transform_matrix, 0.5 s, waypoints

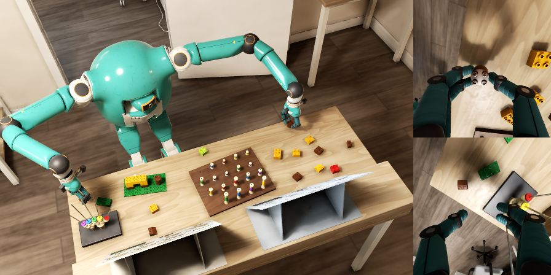R 456 -391 914, 0 -1 -100, 84 54 -1, 52, tips 0 -35 146, 12 34 146, -12 34 146. L 446 629 801, 0 1 -100, 99 12 0, 22, tips 0 18 143, 12 -22 146, -12 -21 145. Base. Camera 1467 -174 2362, -57 21 -79, 41 91 -6
right matrix: -0.538 0.843 -0.003 0.456 0.843 0.538 -0.006 -0.391 -0.004 -0.006 -1.000 0.914; gripper: 0.052; thumb: 0.000 -0.035 0.146; index: 0.012 0.034 0.146; middle: -0.012 0.034 0.146
left matrix: -0.124 0.992 0.004 0.446 0.992 0.124 0.009 0.629 0.009 0.005 -1.000 0.801; gripper: 0.022; thumb: 0.000 0.018 0.143; index: 0.012 -0.022 0.146; middle: -0.012 -0.021 0.145
base: 0.000 0.000 0.000

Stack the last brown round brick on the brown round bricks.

left matrix: -0.011 1.000 0.001 0.450 1.000 0.011 0.000 0.458 0.000 0.001 -1.000 0.882; gripper: 0.007; thumb: 0.000 -0.010 0.130; index: 0.012 0.002 0.137; middle: -0.012 0.002 0.136
